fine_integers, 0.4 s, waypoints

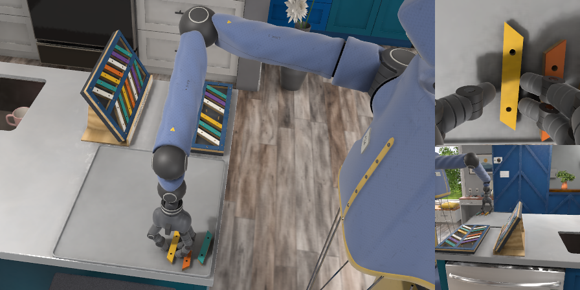R 637 47 947, 0 0 -100, -100 8 0, 25, tips 0 -25 176, 15 23 178, -15 24 178. Base. Camera 483 885 2149, 4 -74 -67, -99 -11 6
63730,4711,94725,21341,-23019,20,2527,0,-2459,17647,1517,2274,17805,-1517,2363,17799,0,0,0

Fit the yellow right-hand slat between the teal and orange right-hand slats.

63693,4724,94571,21337,-23005,-2,413,0,-1958,17646,1517,1783,17803,-1517,1863,17798,-2,1,0
